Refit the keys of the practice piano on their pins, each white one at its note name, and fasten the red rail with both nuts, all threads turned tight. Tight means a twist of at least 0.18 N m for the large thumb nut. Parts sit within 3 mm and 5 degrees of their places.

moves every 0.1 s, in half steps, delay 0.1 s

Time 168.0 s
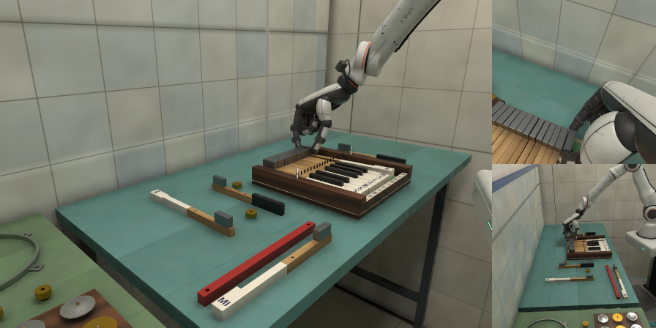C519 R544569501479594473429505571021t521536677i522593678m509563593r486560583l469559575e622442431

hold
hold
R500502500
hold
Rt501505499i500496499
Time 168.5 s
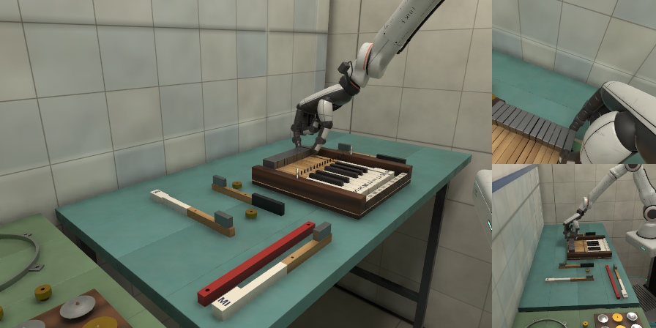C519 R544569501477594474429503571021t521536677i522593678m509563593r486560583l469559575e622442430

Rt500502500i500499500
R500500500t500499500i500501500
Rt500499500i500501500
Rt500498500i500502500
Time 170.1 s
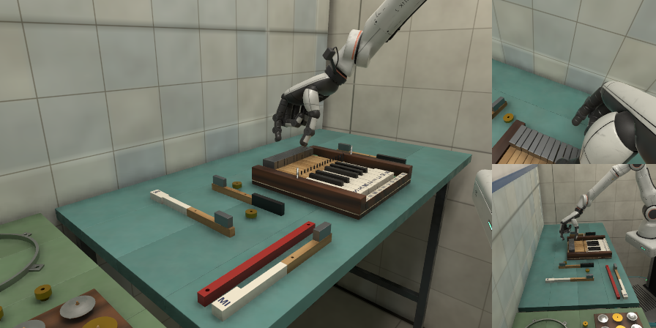C519 R528561491476593472429502570043t522522677i522611678m509562605r486557594l470555584e621440424

R393502427497500506500
R398502431497500506500
R398502431497498506500
R397510429498498508500
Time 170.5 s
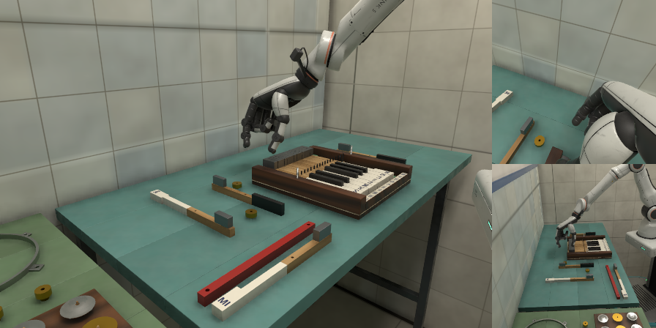C519 R505561475474592470428502569044t522521677i522611678m509562605r486557594l470555585e613441422

R400522432
R419538444498500505500
R439546460
R468540479
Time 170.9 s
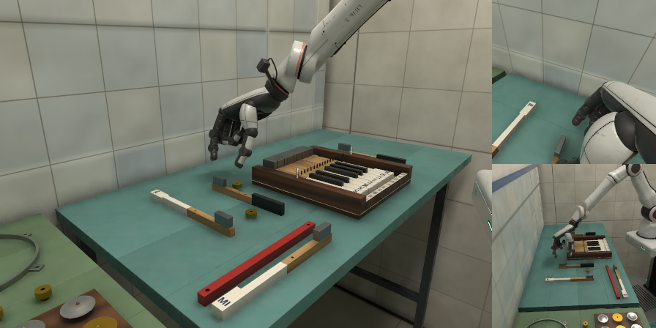C519 R487565463472591469427501568044t522521677i522611678m509562605r486557594l470555585e601446421

R487522493
R498510501499502503500
hold
hold
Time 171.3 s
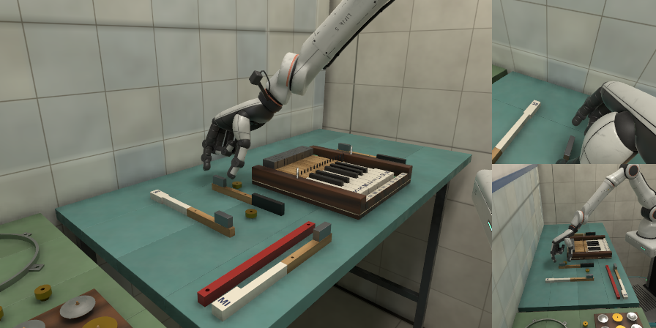C519 R482571460470590468427500568044t522521677i522611678m509562605r486557594l470555585e596449422

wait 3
R501500502
hold
hold
R504508498t500502500i500498500
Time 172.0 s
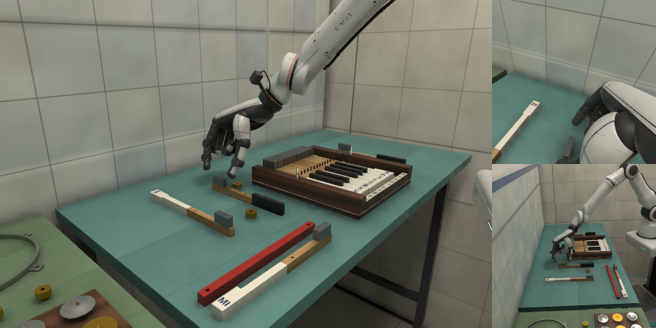C519 R482571460470590468427500569044t522521677i522611678m509562605r486557594l470555585e596449422

R504516498t500506500i500494500
R504524498499500503500
R502528499t500506500i500494500
R503524501500500500500t500505500i500493500
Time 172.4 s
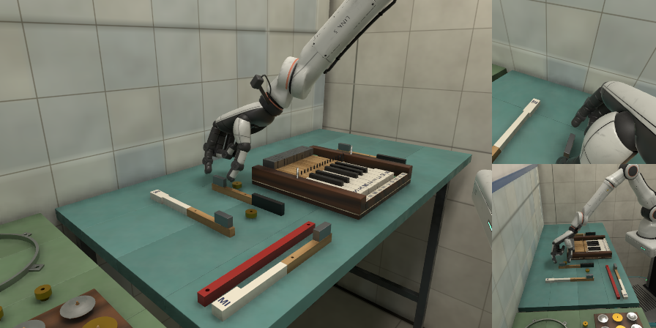C519 R482573460470590468427500569038t522525677i522607679m509562605r486557594l470555585e595450422

R500514500t500505500i500494500
Rt500505500i500493500
R502502499t500505500i500493500
Rt500505500i500493500
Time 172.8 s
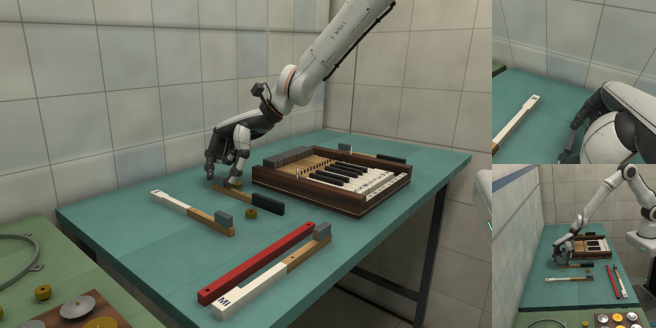C519 R482577460469590468427500568028t522532677i522600679m509562605r486557594l470555585e594452423

Rt500505500i500493500
Rt500505499i500493499
Rt500503499i500495498r500500499
Rt500506499i500493498m500500496r500500496l501501497
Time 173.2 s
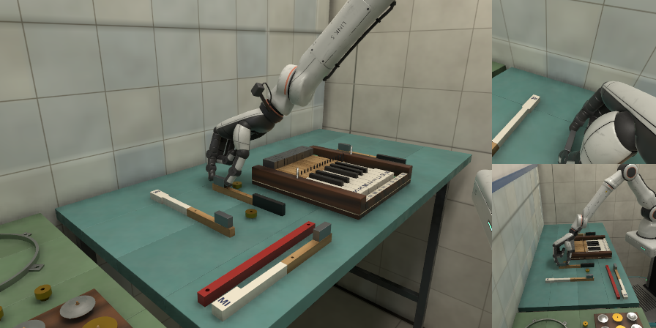C519 R483577460469590468427500569021t522536677i522593679m509562605r486557594l470555585e594452423

Rl501501496
Rt500507499m500500495r500500496
Rm500500495r500500496l500500496
hold
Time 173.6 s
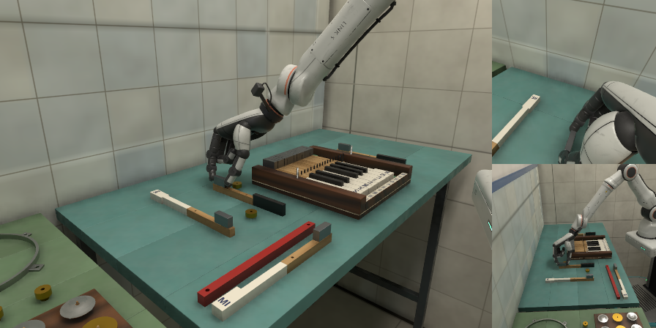C519 R483577460469590468427500569020t521536677i521593678m509562600r486557589l470556581e594452423

R500490500m500500496r499500496l500501497
R504474503m500500496r499501496l500501497
R514448508
R525428516m500501497r500502498l500501498
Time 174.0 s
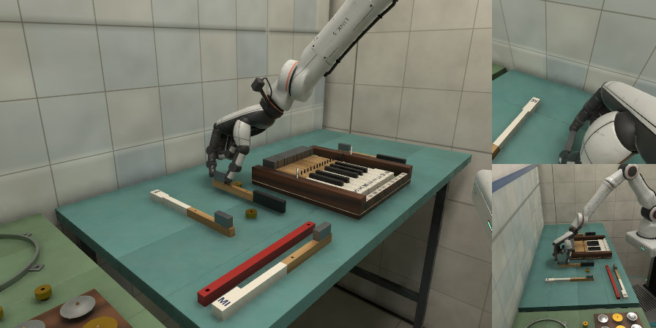C519 R483573461469590468427499569021t521536677i521593678m509562595r486558584l469557576e595451423

R551418534499500498500
R577420553
R597442568496500497500
R604468573
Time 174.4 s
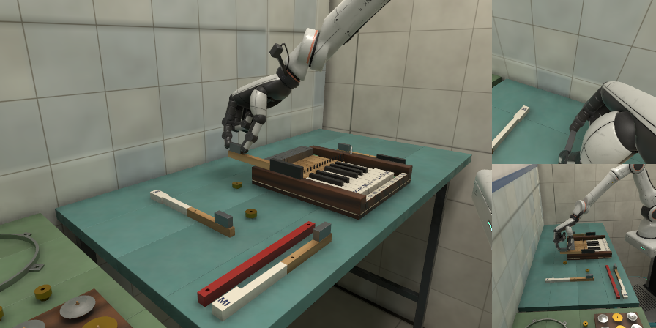C519 R493558467469590468428499569021t521536677i521593678m509563593r486559583l469558575e608443420

R608490575
R608498575498500496500
R610504574497500495500
R607504573
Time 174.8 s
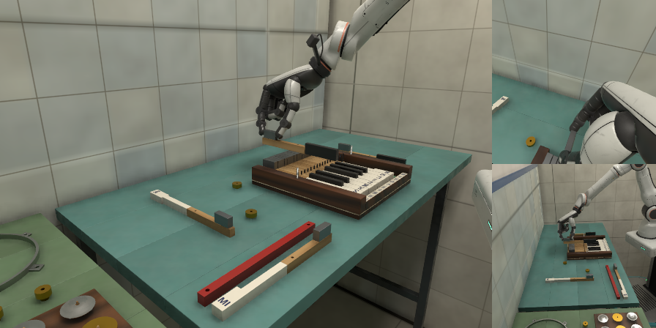C519 R519553485470590467428501570021t521536677i521593678m509563593r486559583l469558575e619439421

R606510572497500495500
R600518568
R582532557
R559542541
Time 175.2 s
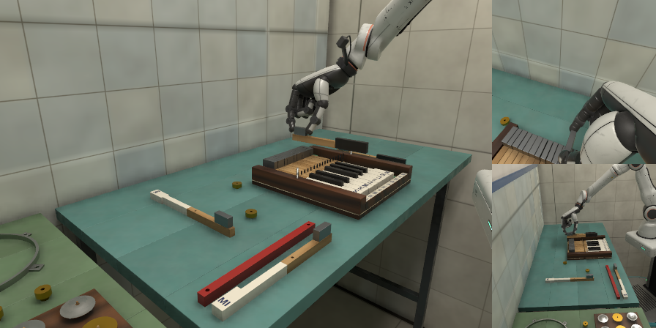C519 R541555500471590466428503570021t521536677i521593678m509563593r486559583l469558575e625440427

R532536521499500498500
R514524508499500498500
R503512501
hold
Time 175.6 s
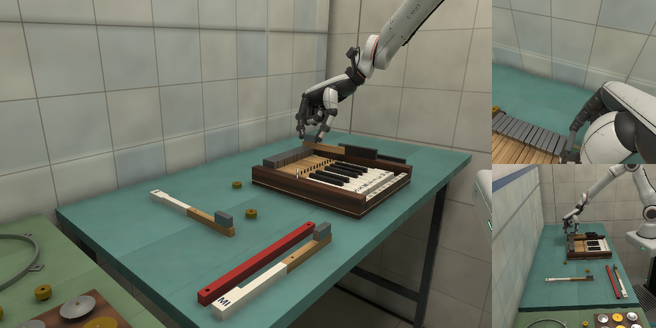C519 R547561504472589465428504570021t521536677i521593678m509563593r486559583l469558575e625442433

hold
hold
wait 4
R495504496499500498500
R492506493
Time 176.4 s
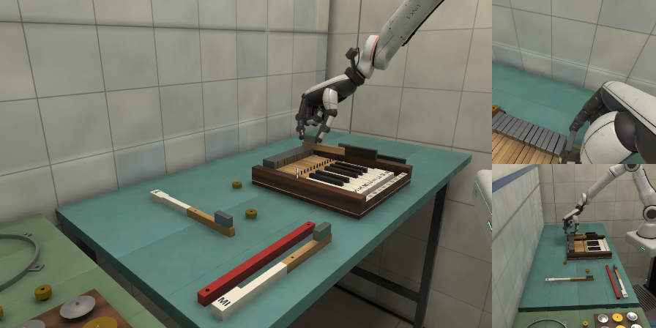C519 R547562504472590466428504570021t521536677i521593678m509563593r486559583l469558575e625442433

R494506494
R499506498
R500510500498500501500
R502514499
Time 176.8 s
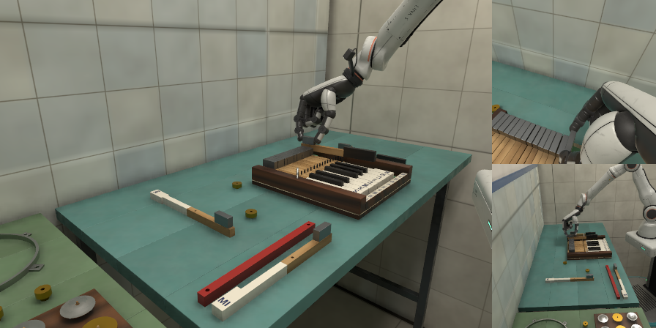C519 R546563503473590465428505569021t521536677i521593678m509563593r486559583l469558575e624442433

R502516499
R502514499
hold
hold
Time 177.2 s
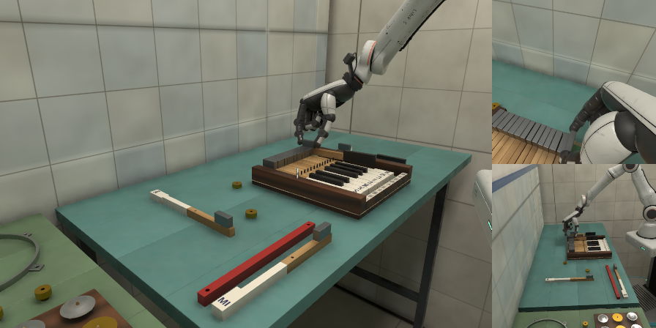C519 R546566503473589464428506569021t521536677i521593678m509563593r486559583l469558575e624443435

hold
R500506500
R500512500501502497500
R500516500
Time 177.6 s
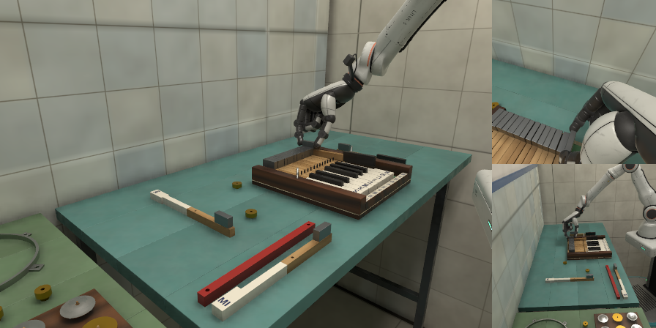C519 R546566504473589465428506570021t521536677i521593678m509563593r486559583l469558575e624444435

R501518497
R501514497503500501500
R501508497505500504500
R504504498505500504500
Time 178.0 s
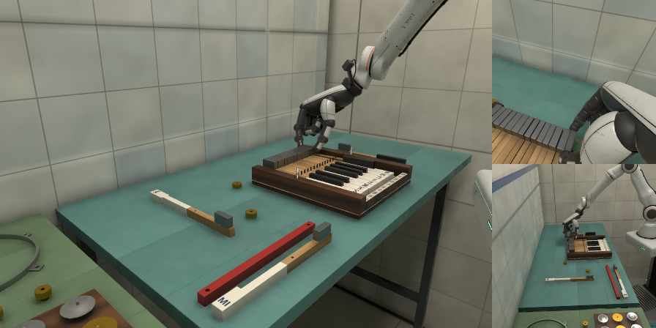C519 R546569503473590465429506570021t521536677i521593678m509563593r486559583l469558575e623444436

R504504498502500504500
hold
hold
hold
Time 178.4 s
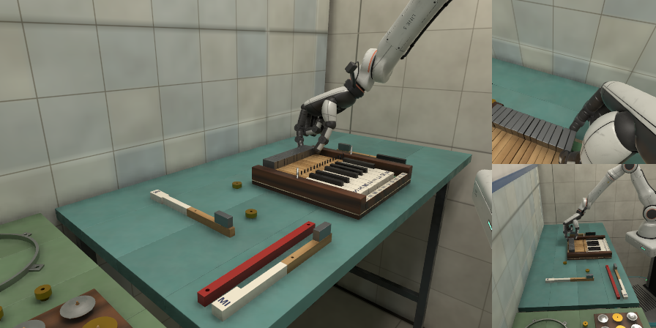C519 R546570503471590467429502570021t521536677i521593678m509563593r486559583l469558575e623444436

R503500501500502500500
R504500503497504499500
R503500501498502501500
R502502499501500502500
Rt502507499r500501499
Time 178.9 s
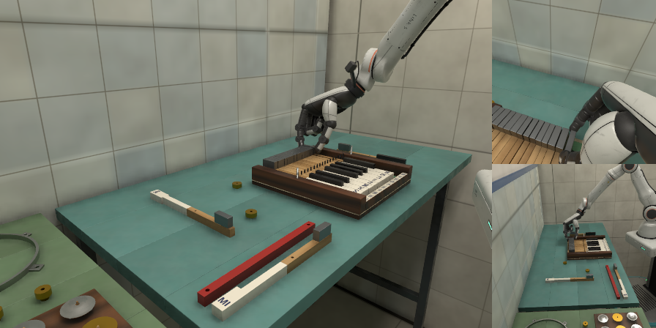C519 R546570504470589467430503571021t521536677i521593678m509563593r486559583l469558575e624444436

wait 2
Rt501503499i500497499
R500498500t499500500i500499500r500499500
Rt500499500i500501500
Rt500498500i500502500
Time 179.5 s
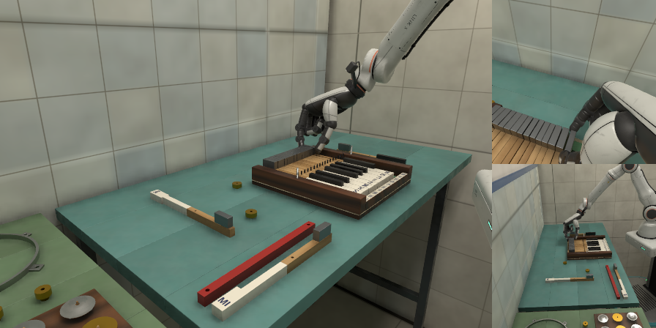C519 R546570504470590467430502571022t521535677i521593678m509563593r486560582l469558575e624444436

Rt500498500i500503500
Rt500497500i500503500
Rt501493500i500509500m500499504r500499503l501498503
Rt501490500i500512500m500499507l501498506
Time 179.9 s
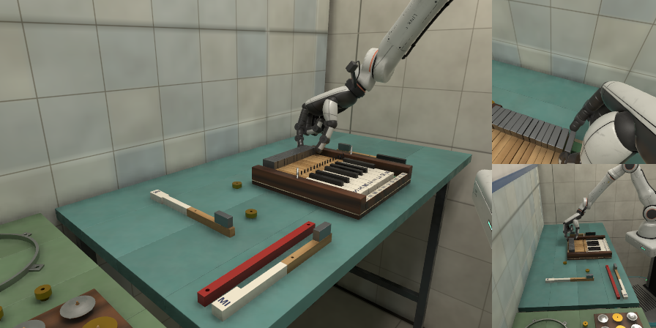C519 R546569504470590467430502571026t520533677i522596679m509563593r486559583l469558575e624444436

Rt501494500m500501506r500497505l500499505
Rm500500508r500497505l500500504
Rr500498504
Rt500502500i500498500m500499505r500500503l501500502
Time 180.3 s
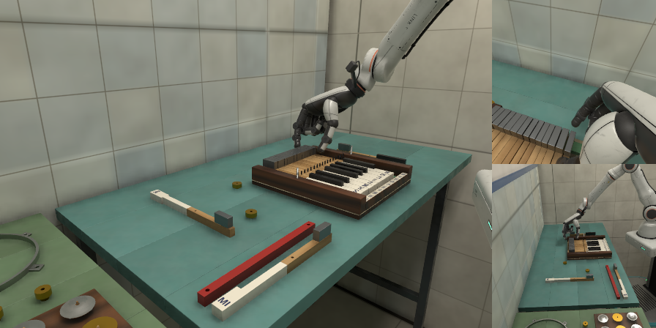C519 R546569504470590467430502571040t521524677i521608679m509563599r486556587l469556580e624444436

R499494498500502500500t500497500i500503500r500501502l501500502
R499482498500504500500r500501502
R496468497501512497500r500501502l500499502
R494460497498522492500
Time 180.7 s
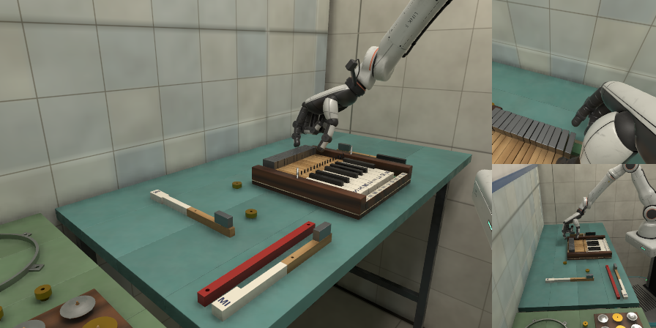C519 R546567504469589468431502572042t521523677i521610679m509562605r486556592l470556583e624443434

R491468496499528489500r499501502
R490484494498530488500
R492496493498530488500
R494500494500524488500
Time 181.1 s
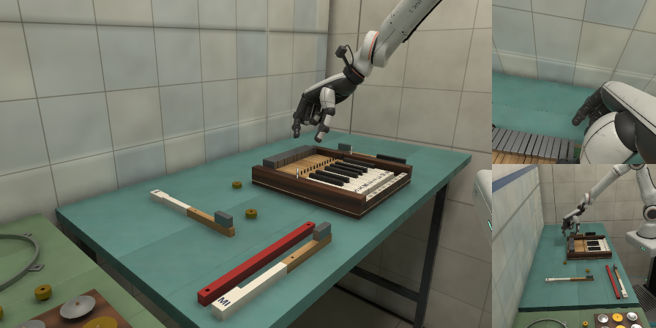C519 R545561503469591472444507583044t521522677i521611679m509562605r486557594l469555585e625439425

R494500494500518488500
R494502494500516488500
R494502494501518490500
R495500491500518491500
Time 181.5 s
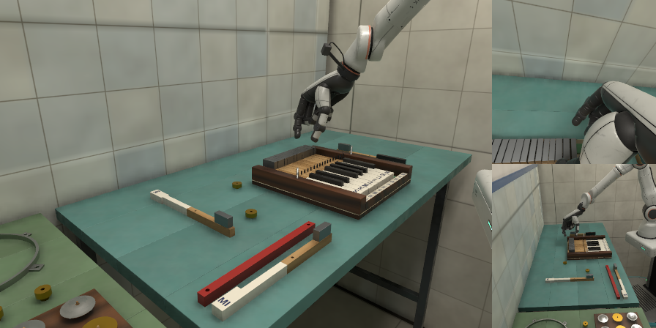C519 R543561502472593476460512591044t521522677i521611679m509562605r486557594l469555585e625437421

R495500491500516491500
R496502493501514490500
R495502491501516490500
R495502491500518488500
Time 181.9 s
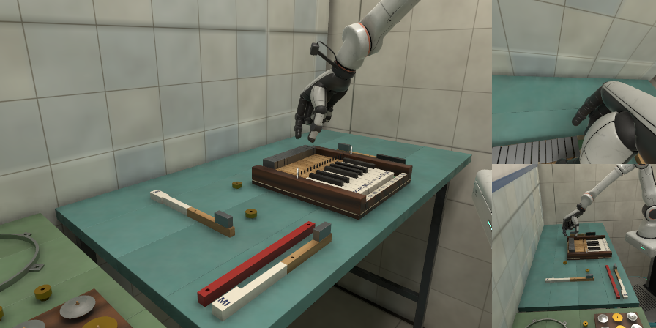C519 R542561501475594479473514595044t521522677i521611679m509562605r486557594l469555585e624437418

R496502489501520486500
R494502485502524483500
R494502481503528480500
R493502474504534477500
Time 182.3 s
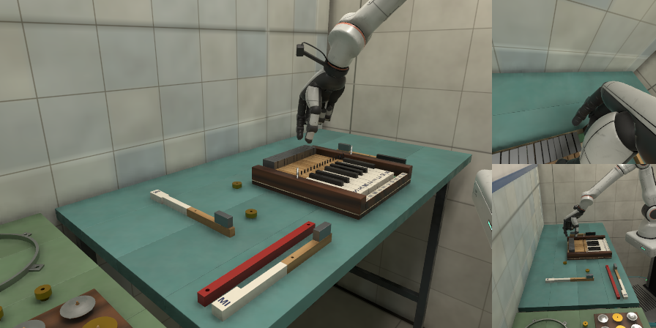C519 R542561499480597483488515598044t521522677i521611679m509562605r486557594l469555585e621437416

R491502471505536477500
R491502466507538476500
R490504462507538476500
R488504458505538477500
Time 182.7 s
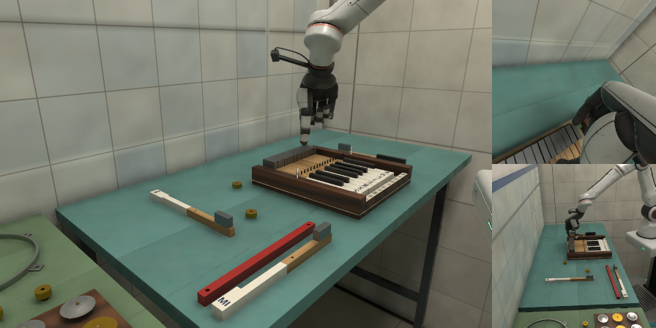C519 R540560494492599490516511598044t521522677i521611679m509562605r486557594l469555585e614439415

R489504456505538477500
R488506454505538479500
R487506452505538481500
R487506448504540482500
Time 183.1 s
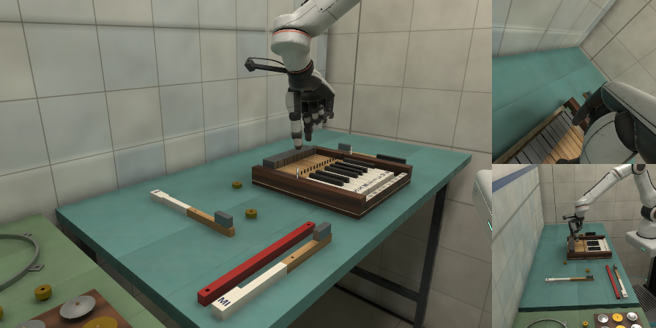C519 R538560485507600497548500588044t521522677i521611679m509562605r486557594l469555585e602444415

R486506446504540482500
R483508445503540485500
R481508442502540487500
R481506440501540490500
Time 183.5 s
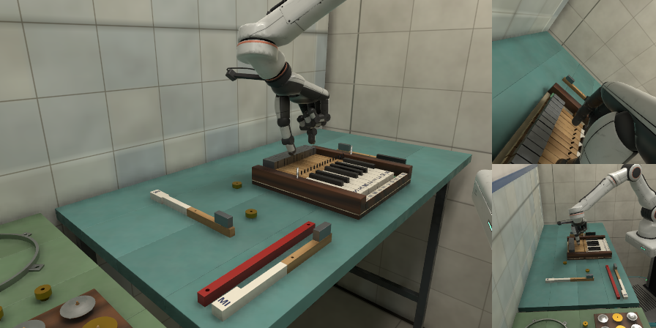C519 R536560475516599498569490572044t521522677i521611679m509562605r486557594l469555585e589453415

R480506438502540492500
R477506437501540493500
R474506437500540496500
R471506436499542498500
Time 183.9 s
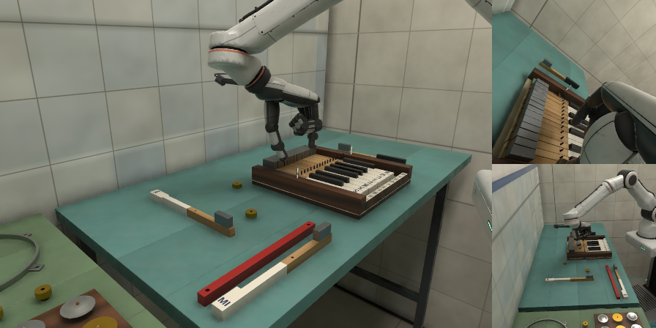C519 R531560463522598497586482548044t521522677i521611679m509562605r486557594l469555585e579462415

R470506434499542498500
R469504435498542501500
R464504435497542504500
R461504434496542505500
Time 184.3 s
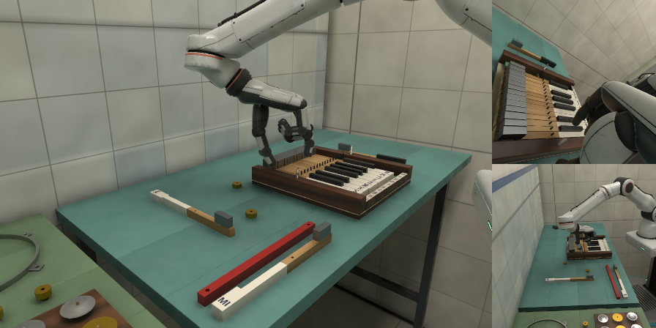C519 R523560447521597492597480515044t521522677i521611679m509562605r486557594l469555585e572471415

R461504433495540507500
R457502435496540509500
R453502432494542510500
R450502434493542513500
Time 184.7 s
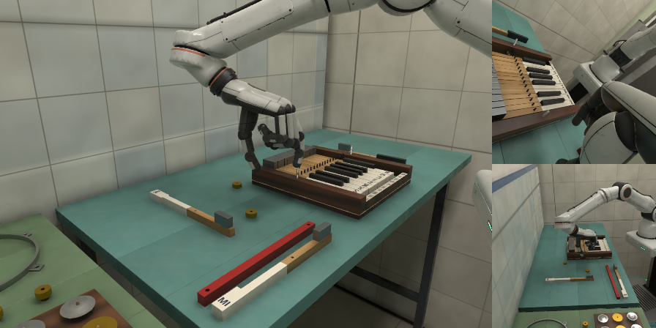C519 R514561433514598487597484484044t521522677i521611679m509562605r486557594l469555585e568477415

R448500435494542515500
R444500435495542516500
R443504438494542517500
R443514442493540520500
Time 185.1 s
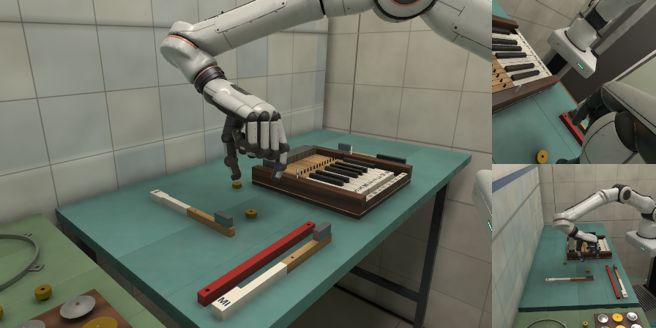C519 R502561419502599484589491455044t521522677i521611679m509562605r486557594l469555585e566479414

R447526449493536520500
R457538460494528517500
R472542474493518513500
R485532485494510510500
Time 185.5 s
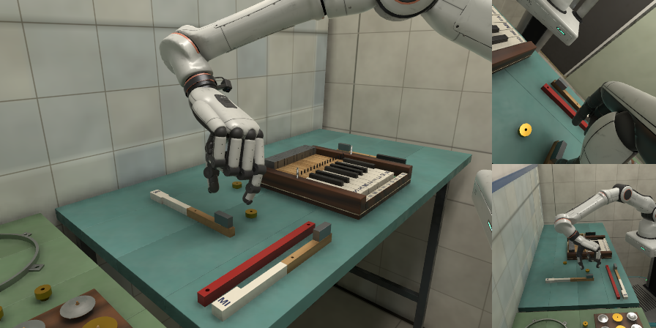C519 R490567409488598484575498434044t521522677i521611679m509562605r486557594l469555585e566478414

R494516494
hold
hold
hold
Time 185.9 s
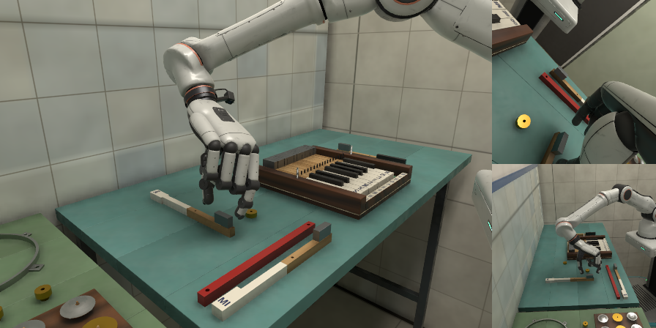C519 R488571407484597483572500430044t521522677i521611679m509562605r486557594l469555585e566478414

hold
R503510501t500505500i500495500
R503518501t500506500i500494500
R503526501t500506500i500494500
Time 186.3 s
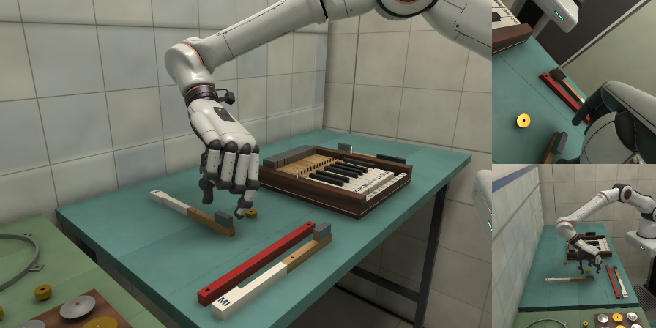C519 R488571407483597482572500430044t521522677i521611679m509562605r486557594l469555585e567478414

R503528501t500505499i500493499
R503524501501502502500t500505500i500493500
R500514500t500505500i500494500
Rt500504500i500495500
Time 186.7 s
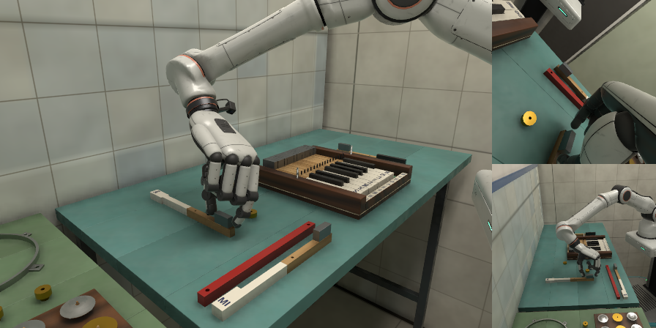C519 R488577407483597483571500430031t522530677i522601678m509562605r486557594l469555585e566480414

Rt500505500i500494500
Rt500505500i500494500
R503502501t500504500i500494500
Rt500501499i500498499
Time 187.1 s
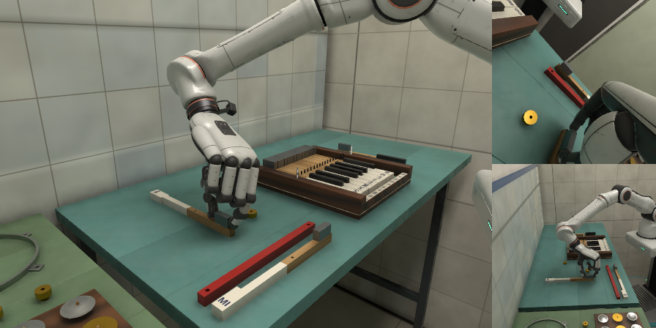C519 R488578407483597483571500430022t522535677i522595679m509562605r486557594l469555585e566480414

Rt500504499i500494498m500500498r500500498l501500498
Rt500506499i500494498m500499495r500500496l501501496
Rr500500496
Rt501506499m500500495r500500496l501501496
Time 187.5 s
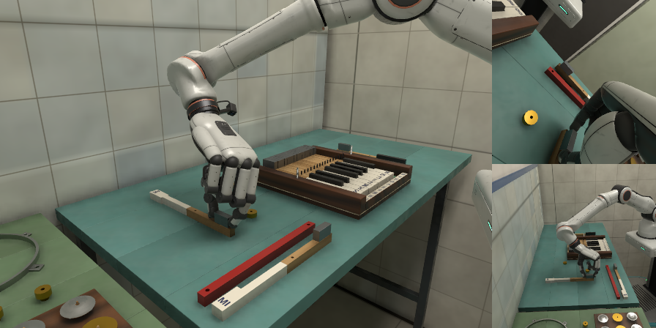C519 R488578407483597483571500430020t521536677i521593678m509562602r486557591l470556582e566480414

Rm500500495r500500496l501501497
R502498499r500501496l501501497
R502488499m500500496r500501496l500501497
R504474503498498501500
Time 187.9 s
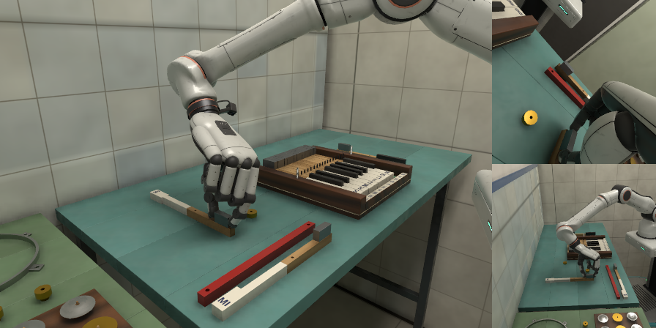C519 R488578407483597483571500430020t521536677i521593678m509561597r486557587l470557578e566480414

R513448511500492500500m500501497r500501497l500501498
R530424525500484500500
R555414550500468500500
R578420576502452499500t499506499r500502499
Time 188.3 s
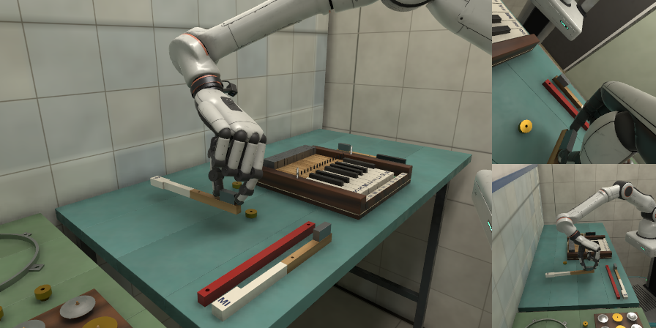C519 R493564411483597481578501437021t522536677i521593678m510562593r486558583l469558575e569474414

R589444590501440497500
R592470600503436496500
R589492606503434496500
R582500608504432495500
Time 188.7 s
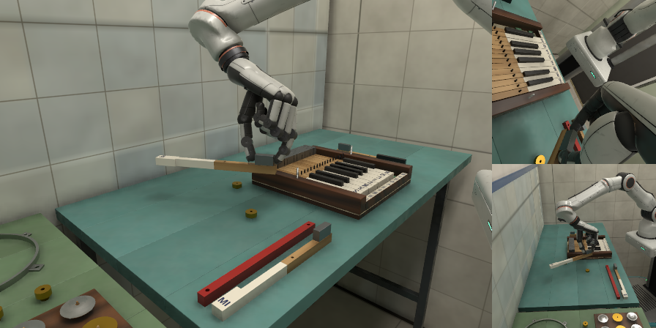C519 R509554428489596476596503471021t521536677i521593678m510562593r486560583l469558575e577464417

R572504606504432495500
R566502607504432495500
R558502605504434495500
R550502603504434498500
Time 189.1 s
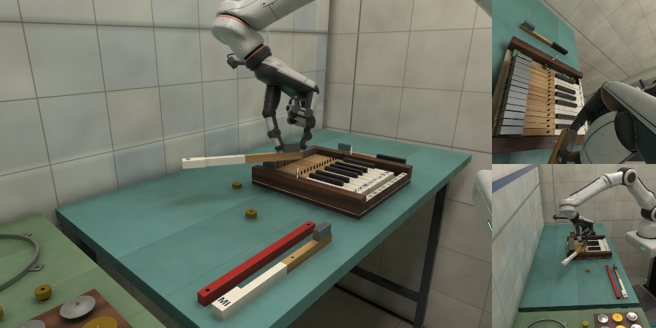C519 R528554454503597474596504527021t521536677i521593678m510562593r486560583l469558575e584458419

R541500599504434500500
R535500597504432500500
R529500589504432500500
R526502584503432501500
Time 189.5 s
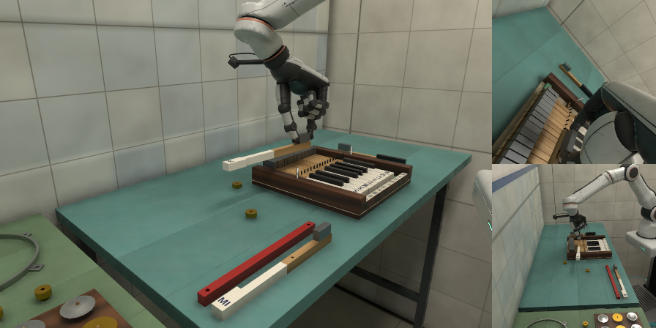C519 R536554473513597478576504565021t521536677i521593678m510562593r486560583l469558575e592452419

R518500574503434501500
R515500569504434503500
R513500561504434503500
R512500555502434504500
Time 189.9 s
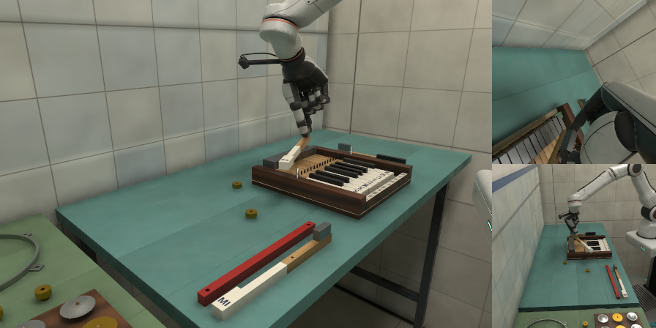C519 R541554492523597489529504596021t521536677i521593678m510562593r486560583l469558575e600446419

R509500545502434504500
R510500538502432504500
R514500529502432504500
R515500524502434504500
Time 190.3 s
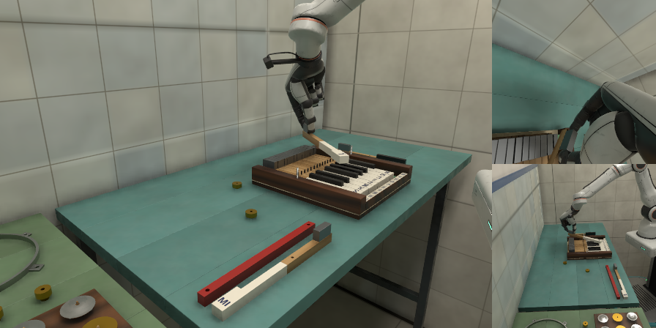C519 R544554502526597501479505598021t521536677i521593678m510562593r486560583l469558575e611441417

R518506515499436503500
R520514507499438503500
R518528504500452504500
R514538501499466503500
